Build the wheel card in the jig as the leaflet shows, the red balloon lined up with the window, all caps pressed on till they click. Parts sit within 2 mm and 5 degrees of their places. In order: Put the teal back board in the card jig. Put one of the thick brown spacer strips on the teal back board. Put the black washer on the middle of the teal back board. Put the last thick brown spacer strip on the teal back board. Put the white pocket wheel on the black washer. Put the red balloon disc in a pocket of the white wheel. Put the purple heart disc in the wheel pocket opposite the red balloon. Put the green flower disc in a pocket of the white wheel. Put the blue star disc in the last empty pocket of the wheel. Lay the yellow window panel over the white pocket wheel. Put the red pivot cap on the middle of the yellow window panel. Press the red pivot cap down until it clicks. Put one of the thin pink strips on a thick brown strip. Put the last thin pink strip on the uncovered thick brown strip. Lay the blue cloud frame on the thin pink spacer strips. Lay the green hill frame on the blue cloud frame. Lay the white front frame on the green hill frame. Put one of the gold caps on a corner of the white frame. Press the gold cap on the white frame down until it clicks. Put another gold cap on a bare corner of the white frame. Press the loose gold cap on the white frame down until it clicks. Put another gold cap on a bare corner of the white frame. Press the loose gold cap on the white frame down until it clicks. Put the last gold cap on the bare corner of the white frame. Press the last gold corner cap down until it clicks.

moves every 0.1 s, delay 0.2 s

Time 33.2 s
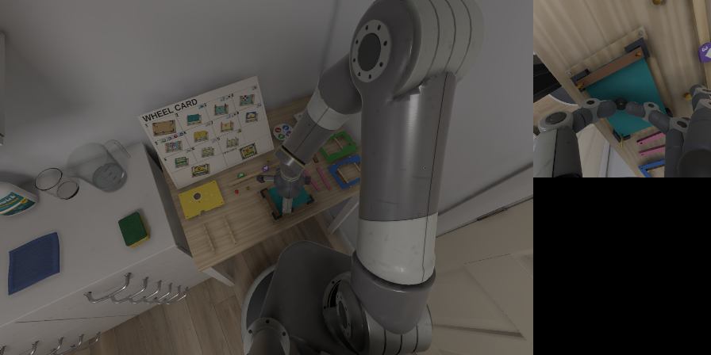C562 R512706338500600500507500600012t500479658i530611668m500515661r470612667e532543312 E520562

R500507500
R500504500
hold
hold
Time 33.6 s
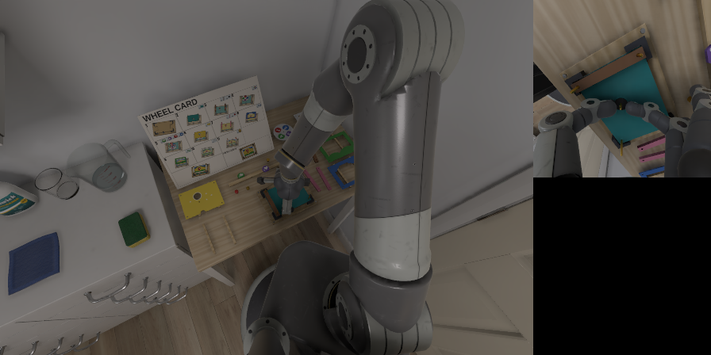C562 R512709338500600500507500600012t500479658i530611668m500515661r470612667e530545314 E520562

Rt500502499m500497498r500499501
R500501500t500501500m500499500r500499500
Rt500499500m500501500r500500499
R500499500t500498500m500502500r500501499
R500497500t500496500m500504500
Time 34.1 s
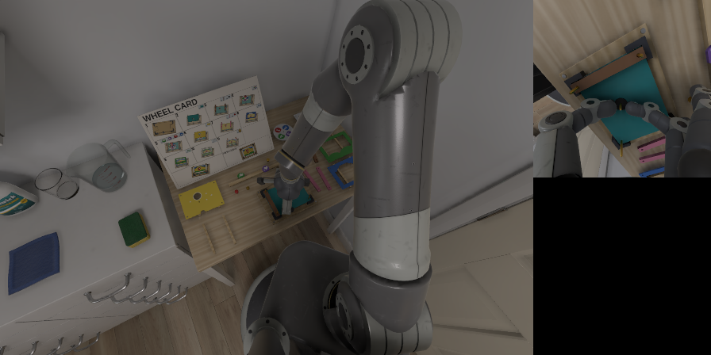C562 R512709338500600500507500600012t500479658i530611668m500515661r470610668e530545314 E520562

R500493500i500503498m500506500r500504498
R501485500t500499500i500508494r500507495
R502479503500501500500i500511492r500509493
R507476514500507499500i500510492m500501499r500509493
